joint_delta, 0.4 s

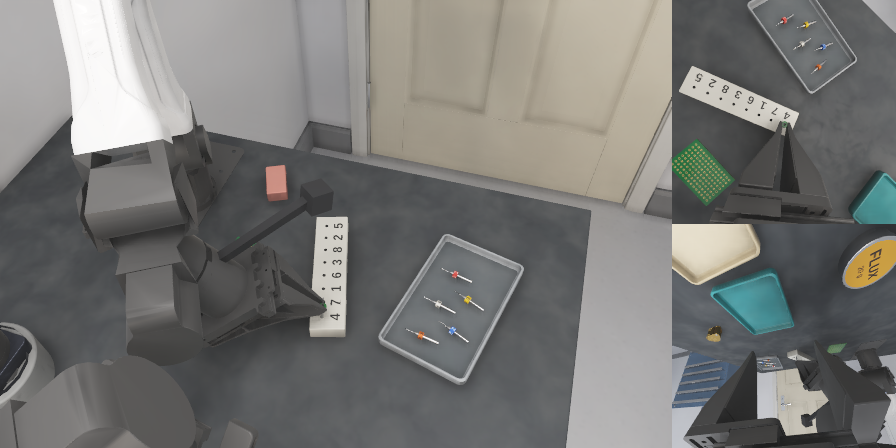R joints 45 -8 124 34 72 -32, 266 -54 85, 12 55 -83, -99 16 -4, 75. L joints 58 -2 136 45 121 -91, 289 165 44, 44 25 -86, 51 -86 1, 7. Camera 445 -138 579, -25 59 -77, 94 33 -5

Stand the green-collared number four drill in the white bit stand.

L537541517473557538493
